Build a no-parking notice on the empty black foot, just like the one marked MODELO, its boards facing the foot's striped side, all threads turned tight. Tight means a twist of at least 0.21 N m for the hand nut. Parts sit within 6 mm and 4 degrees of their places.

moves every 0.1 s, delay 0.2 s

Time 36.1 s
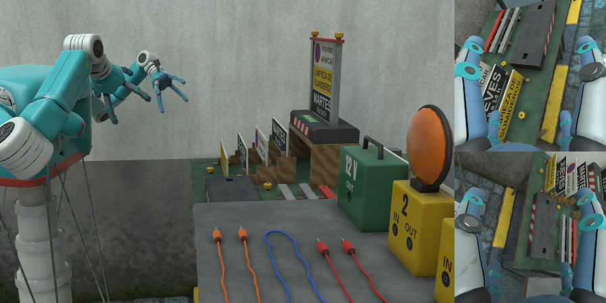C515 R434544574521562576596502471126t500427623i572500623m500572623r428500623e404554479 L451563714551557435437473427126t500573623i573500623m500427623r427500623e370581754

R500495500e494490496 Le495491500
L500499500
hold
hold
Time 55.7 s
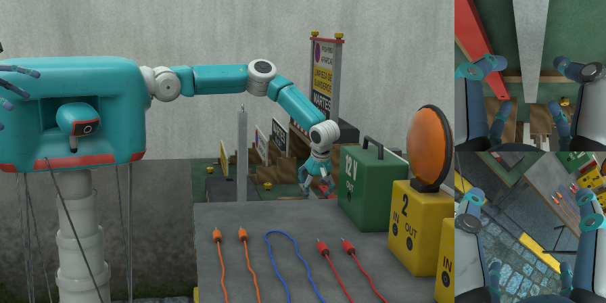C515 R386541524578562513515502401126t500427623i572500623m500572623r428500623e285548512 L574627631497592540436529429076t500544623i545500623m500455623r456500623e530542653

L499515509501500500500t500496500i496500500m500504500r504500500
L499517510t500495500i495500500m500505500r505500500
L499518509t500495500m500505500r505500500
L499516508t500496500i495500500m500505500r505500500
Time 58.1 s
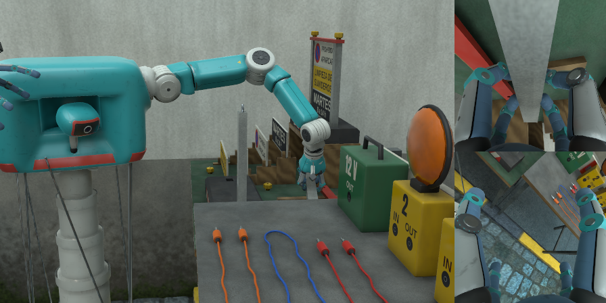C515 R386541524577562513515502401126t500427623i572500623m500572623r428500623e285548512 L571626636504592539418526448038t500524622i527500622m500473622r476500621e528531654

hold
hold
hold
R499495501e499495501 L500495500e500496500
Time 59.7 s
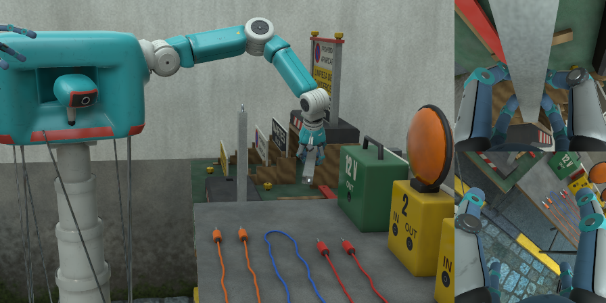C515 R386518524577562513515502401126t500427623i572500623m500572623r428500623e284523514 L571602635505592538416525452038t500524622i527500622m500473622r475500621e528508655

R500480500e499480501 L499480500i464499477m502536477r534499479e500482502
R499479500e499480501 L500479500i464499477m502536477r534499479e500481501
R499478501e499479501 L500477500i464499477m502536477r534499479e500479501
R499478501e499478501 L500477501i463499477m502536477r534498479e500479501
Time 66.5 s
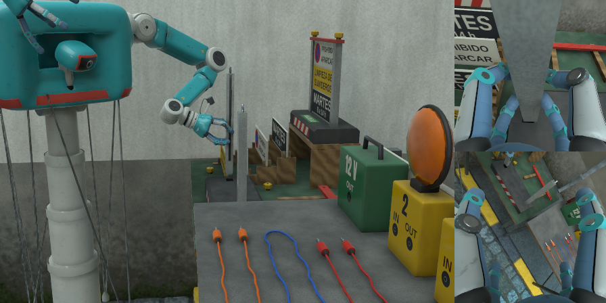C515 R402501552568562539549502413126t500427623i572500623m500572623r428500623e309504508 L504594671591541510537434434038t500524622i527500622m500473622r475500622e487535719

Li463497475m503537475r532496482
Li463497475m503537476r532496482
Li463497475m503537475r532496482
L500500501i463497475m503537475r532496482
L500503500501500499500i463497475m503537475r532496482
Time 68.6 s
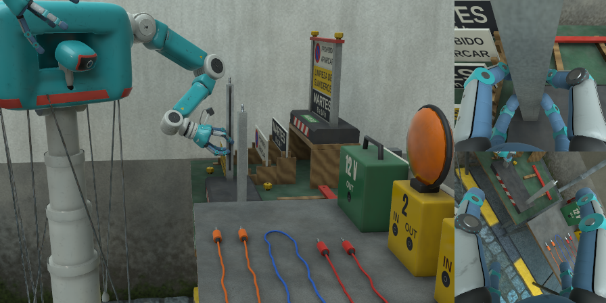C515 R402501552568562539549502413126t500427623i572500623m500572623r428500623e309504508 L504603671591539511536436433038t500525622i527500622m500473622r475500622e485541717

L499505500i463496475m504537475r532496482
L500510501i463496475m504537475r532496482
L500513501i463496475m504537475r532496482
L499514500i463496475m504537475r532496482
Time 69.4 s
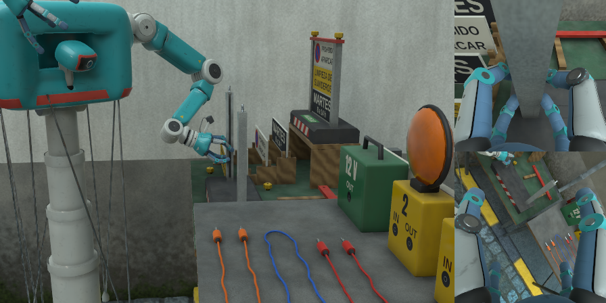C515 R402501552568562539549502413126t500427623i572500623m500572623r428500623e309504508 L504610671592539511536435432038t500525622i527500622m500473622r475500622e483545715

Lt500501500i501500500m500499500r499500500
Lt500502500i502500500m500498500r498500500
Lt500503500i503500500m500497500r497500500
Lt500507500i506500500m500493500r493500500
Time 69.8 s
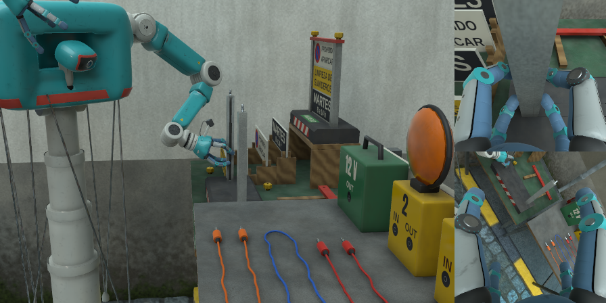C515 R402501552568562539549502413126t500427623i572500623m500572623r428500623e309504508 L504612671592539511536435433043t500527623i529500622m500471622r473500623e482547714

Lt500509500i508500500m500492500r491500500
Lt500507500r493500500
Lt500503500i502500500m500498500
Lr499500500
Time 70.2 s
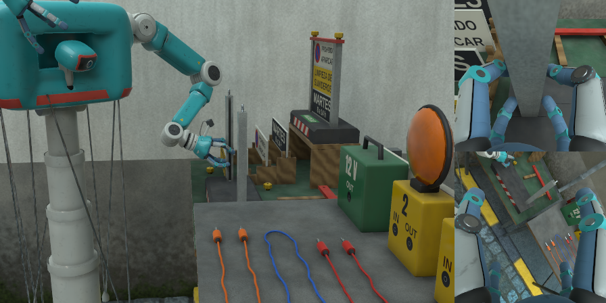C515 R402501552568562539549502413126t500427623i572500623m500572623r428500623e309504508 L504613671592539511536435433058t500535623i536500623m500464623r465500623e482547714

hold
hold
hold
hold
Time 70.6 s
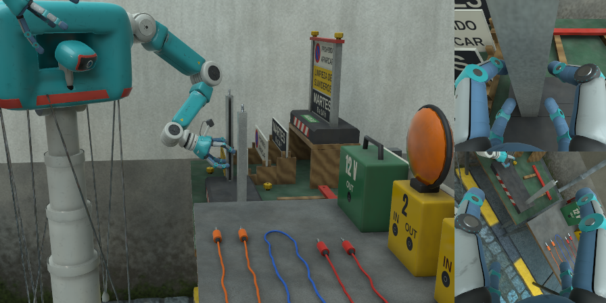C515 R402501552568562539549502413126t500427623i572500623m500572623r428500623e309504508 L504613671592539511536435433060t500537623i537500623m500463622r463500623e482547714

hold
hold
hold
hold
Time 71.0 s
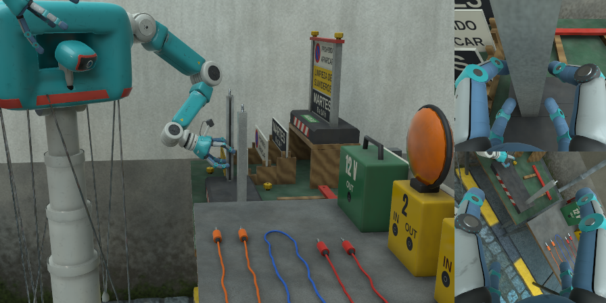C515 R402501552568562539549502413126t500427623i572500623m500572623r428500623e309504508 L504613671592539511536435433060t500537623i537500623m500463623r463500623e482547714

hold
hold
hold
hold
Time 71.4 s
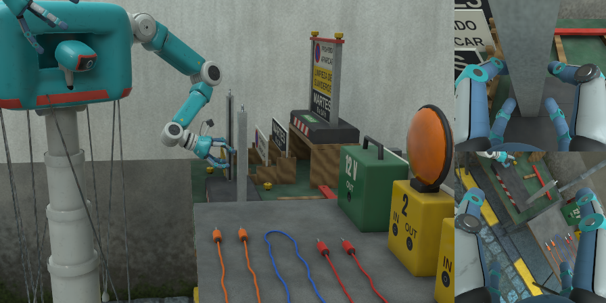C515 R402501552568562539549502413126t500427623i572500623m500572623r428500623e309504508 L504613671592539511536435433060t500537623i537500623m500463623r463500623e482547714

L497498500
L493496500
L487494499
L482491500500500501500t500497500i497500500m500503500r504500500
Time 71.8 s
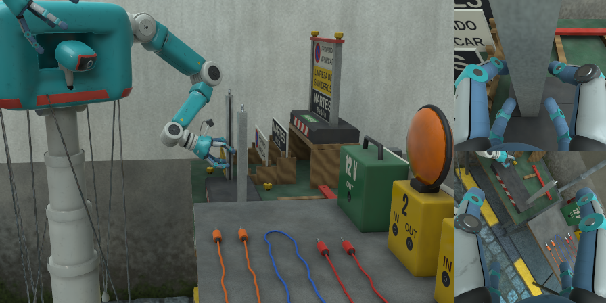C515 R402501552568562539549502413126t500427623i572500623m500572623r428500623e309504508 L504612671592539511536435433060t500537623i537500623m500463623r463500623e482547715

L478488506499501502500t500496500i496500500m500504500r505500500
L477487514499503504500t500496500e492492520
L481485525497505509500t500496500i496500500m500504500r504500500e496475530
L487484534496506514500t500496500i496500500m500504500r504500500
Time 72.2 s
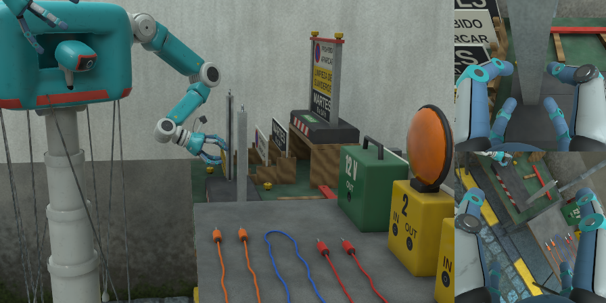C515 R402501552568562539549502413126t500427623i572500623m500572623r428500623e309504508 L495609672591541510536436433055t500534623i534500623m500466623r467500623e480546719

L496483539495506519500i496500501m500504501
L503484542496505522500i498500500m500502500r503500500
L509484541497504523500t500491497i487500496m500513496r513500496
L515484539498503522500t500497500i495500499m500505499r504500499
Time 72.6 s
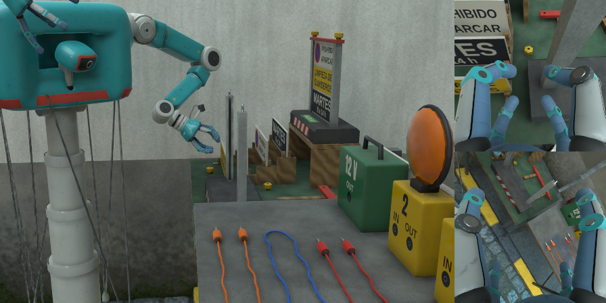C515 R402501553568562539549502413126t500427623i572500623m500572623r428500623e309504508 L491603684582558501543440433047t500530623i531500623m500469623r470500623e483528729

L520484536499502521500t500492498i488500497m500512497r511500497
L526484535500501521500t500504502i505500502m500495502r494500502
L532484535502500521500
L535484533503499520500i508500502
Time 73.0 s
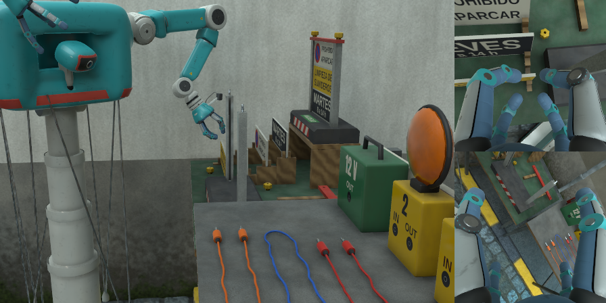C515 R402501552568562539549502413126t500427623i572500623m500572623r428500623e309504508 L498597703556583495559456432031t500523621i521500621m500479621r479500621e486483726

L532486527503499517500r496500501
L527489521503499513500t500501500
L525491518503499511500
L525491516503499510500
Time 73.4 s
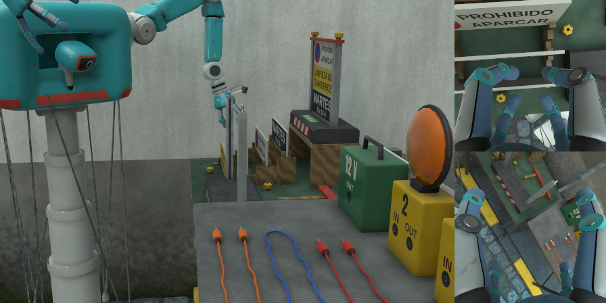C515 R402501552568562539549502413126t500427623i572500623m500572623r428500623e309504508 L511591715532595499569476432043t500528623i528500623m500472623r472500623e484468720

L525492513503499508500
L524493511503499507500
L523494511504498507500
L524495512504498507500e512509483
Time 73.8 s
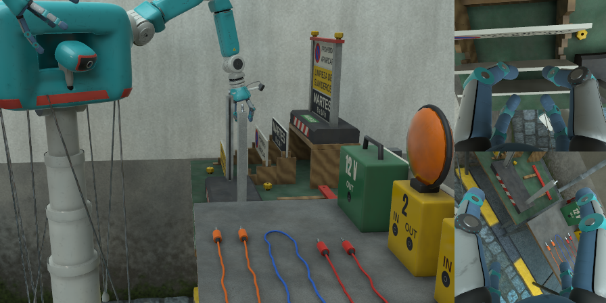C515 R402501552568562539549502413126t500427623i572500623m500572623r428500623e309504508 L522588722519598504573488432043t500528623i528500623m500472623r472500623e489468711

L529495513504498508500e510514490
L533495513505498508500e508519499
L526497509504498507500e501519515
L515498505502499504500e494515528
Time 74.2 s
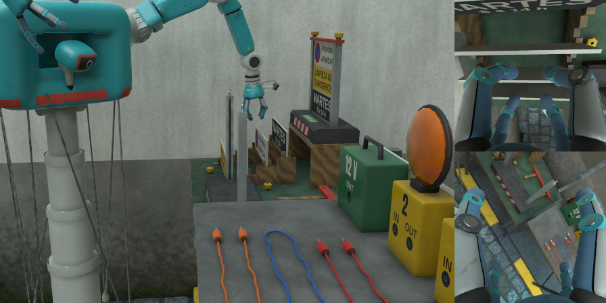C515 R402501552568562539549502413126t500427623i572500623m500572623r428500623e309504508 L534586726507599510575501434043t500528623i528500623m500472623r472500623e494474706

L510497506502499501500e490512532
L509492507e484514539
L508492507e478523548
L507501503501500501500e478540546
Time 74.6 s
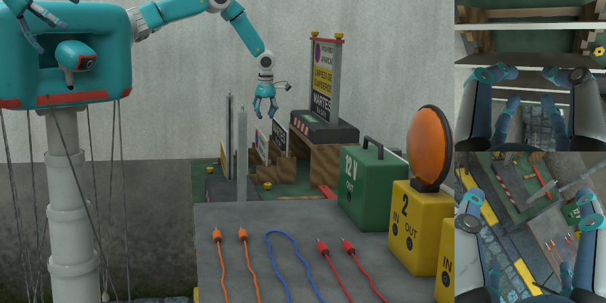C515 R402501552568562539549502413126t500427623i572500623m500572623r428500623e309504508 L541585729502599514576508436043t500528623i529500623m500472623r472500623e490480720

L507507501502500501500e487540528
L508504501503500501500e498527509
L508500501e501516502
L507499502e501513501
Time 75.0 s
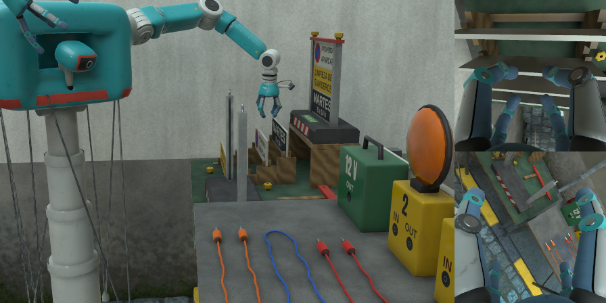C515 R402500553568562539549502413126t500427623i572500623m500572623r428500623e309504508 L544585731501599515577509436043t500528623i529500623m500472623r472500623e484494733

L507499503501500501500e502513499
L508500504502499501500e502514498
L516503505503499501500
L522507507503499501500
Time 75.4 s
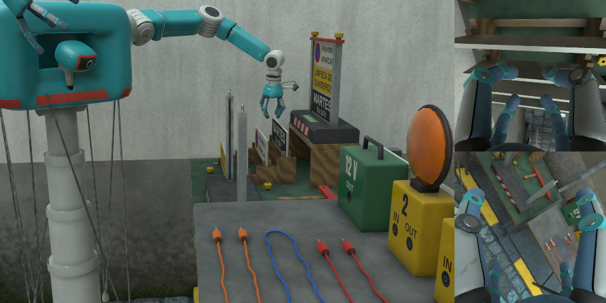C515 R402501553568562539549502413126t500427623i572500623m500572623r428500623e309504508 L548586732499598517577512437043t500528623i529500623m500472623r472500623e485500732

L519509506502500500500
L511507504502500499500
L505503502
hold
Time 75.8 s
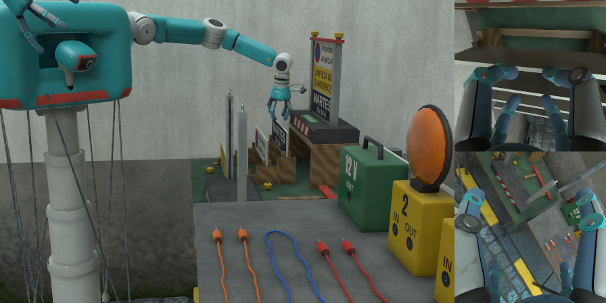C515 R402501552568562539549502413126t500427623i572500623m500572623r428500623e309504508 L555589734498598521577515438043t500528623i529500623m500472623r472500623e489511728

L500499500500500500500
hold
Lt500496500i497500500m500503500r504500500
L499500501t500495500i496500500m500504500r505500500
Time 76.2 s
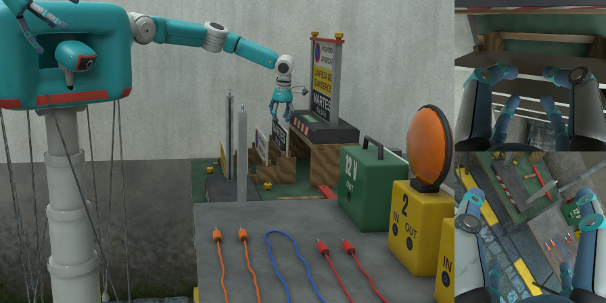C515 R402501552568562539549502413126t500427623i572500623m500572623r428500623e309504508 L556590735498598522577515438043t500528623i529500623m500472623r472500623e489512727

L499503501t500495500i496500500m500504500r505500500
L499508502499500500500t500495500i496500500m500504500r505500500
L498512502i496500500m500504500r504500500
L498516503499501500500i496500500m500504500
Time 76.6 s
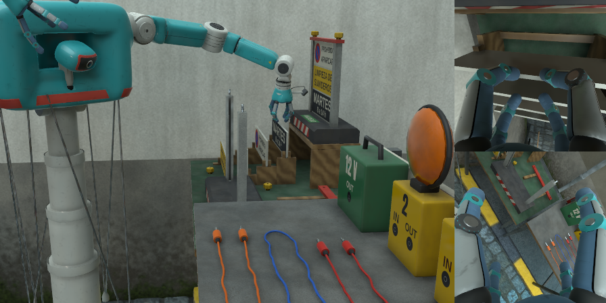C515 R402501552568562539549502413126t500427623i572500623m500572623r428500623e309504508 L556591735498598521577515438035t500523623i525500623m500475623r476500623e489513727

L498517504499501500500t500496498i494500498m500506498r506500497
L498517504t500499500i498500500m500502500r501500500
L500515504t500496498i496500498m500504498r505500498
L500513503t500493497i491500496m500509496r510500496
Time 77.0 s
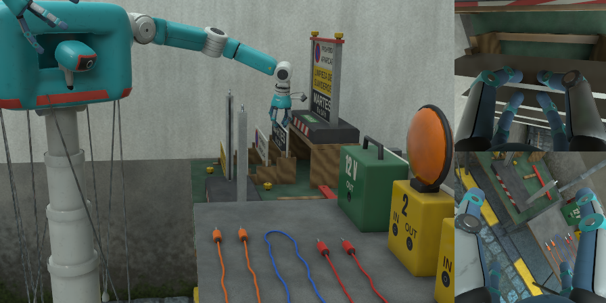C515 R402501552568562539549502413126t500427623i572500623m500572623r428500623e309504508 L555598736498598520577514438025t500519622i520500622m500481622r481500622e489519725

L499509502t500499501i499500501m500501501r501500501
L499504502t500500502i500500502m500500502r500500502
L500501501t500500502i501500503m500499503r499500503
Lt500497501i498500501m500503501r502500501
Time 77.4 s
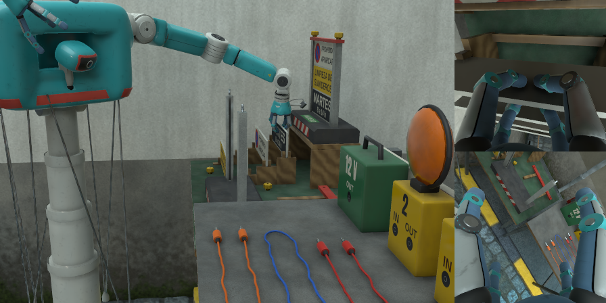C515 R402501552568562539549502413126t500427623i572500623m500572623r428500623e309504508 L555603737498598520577514438018t500516622i516500621m500485621r486500621e489522723

Lt500496500i496500500m500504500r504500500
Lt500495500i495500500m500505500r505500500
Lt500495500i495500500m500505500r505500500
Lt500500499i495500500m500501500r500500499
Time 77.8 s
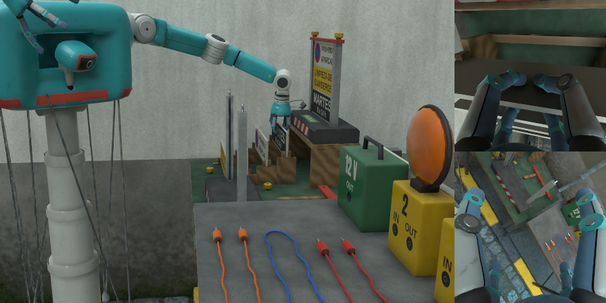C515 R402501552568562539549502413126t500427623i572500623m500572623r428500623e309504508 L555604737498598520577514438014t500513623i515500623m500486623r487500623e489523723

L499496501t500496498i495500498m500506497r506500497
L499493501t500489494i486500492m500516491r516500491
L500486500t500483490i478500484m500524484r524500484
L500479498t500482489i477500483m500524483r525500483
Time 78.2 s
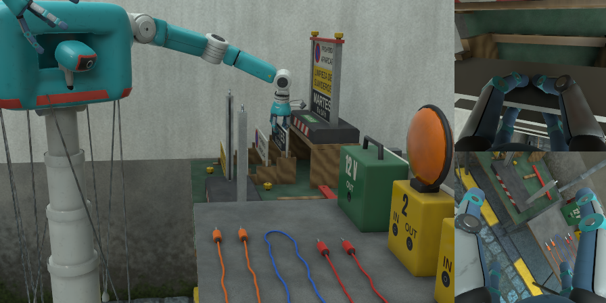C515 R402501552568562539549502413126t500427623i572500623m500572623r428500623e309504508 L555603737498598520577514438011t500512623i512500624m500488623r488500623e489522724

L501473492499500502500t500483489m500523484
L502469484499500503500
L504468472499499504500t500484490
L504469462498499506500
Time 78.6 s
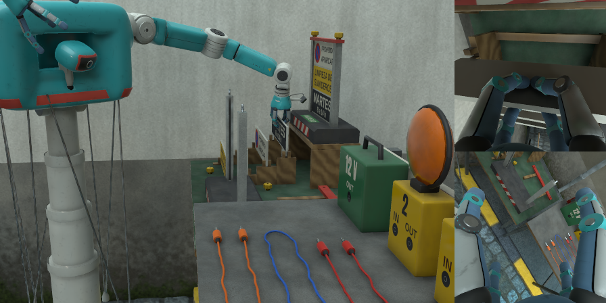C515 R402501553568562539549502413126t500427623i572500623m500572623r428500623e309504508 L555594735497598519577515437007t500510622i510500622m500490622r490500622e490515726

L503471454497499507500
L502473450498500507500
L499475449498500507500
L496475448498499507500
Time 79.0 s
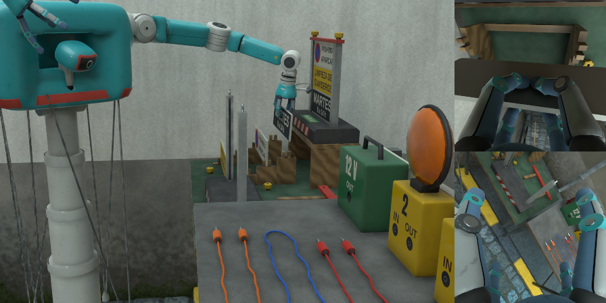C515 R402501552568562539549502413126t500427623i572500623m500572623r428500623e309504508 L557582717488598516576520438007t500510622i510500622m500490622r490500622e494511720

L494475449498499506500
L491474449498499505500
L488474450498499504500
L486473451
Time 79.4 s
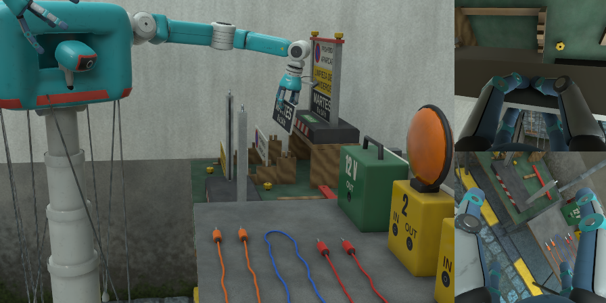C515 R402501552568562539549502413126t500427623i572500623m500572623r428500623e309504508 L555572695479597514574525438007t500510622i510500622m500490622r490500622e499510712

L483472452499500502500
L481472453e505490489
L478471455500499500500e505483491
L476470457501499498500e504482492
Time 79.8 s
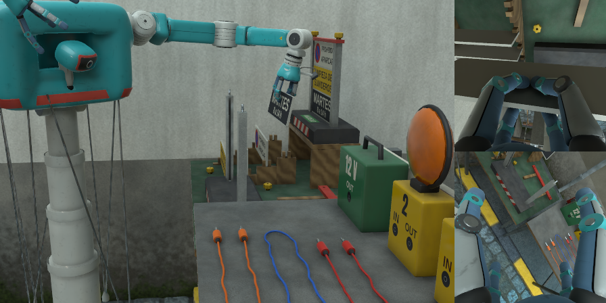C515 R402501552568562539549502413126t500427623i572500623m500572623r428500623e309504508 L548560674475596512573527438007t500510622i510500622m500490622r490500622e501507707

Re499500500 L473470458501500497500e504482491
L471470460501500496500e503481490
L468471462501500495500e503482490
L465470463502500494500e503484489
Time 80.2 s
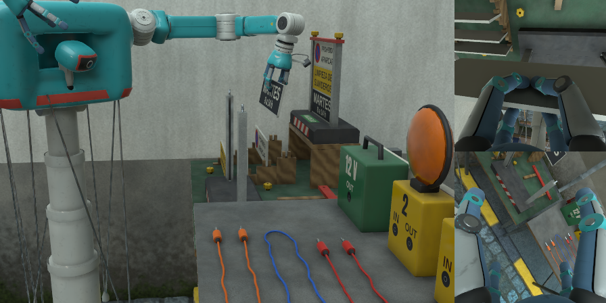C515 R402500552568562539549502413126t500427623i572500623m500572623r428500623e309504508 L538548655479597514575525438007t500510622i510500622m500490622r490500622e503499703

L463470466502500493500e504484485
L461473469502500492500e503482485
L463479474502500492500e503483483
L467485479502500494500m499523484r523500485e503488484
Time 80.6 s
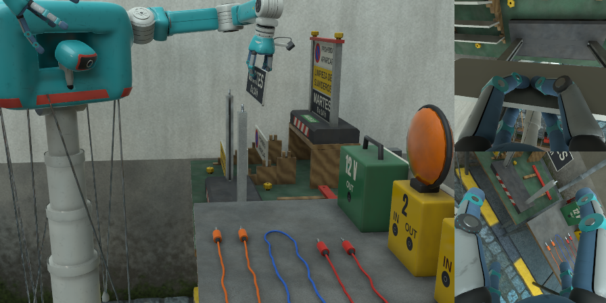C515 R402501552568562539549502413126t500427623i572500623m500572623r428500623e309504508 L525537641487598516576520439007t500510622i510500622m500490622r490500622e504494699

L476493486501500496500e502493489
L485497492501500497500e501495493
L493498497e501499495
Le500500500
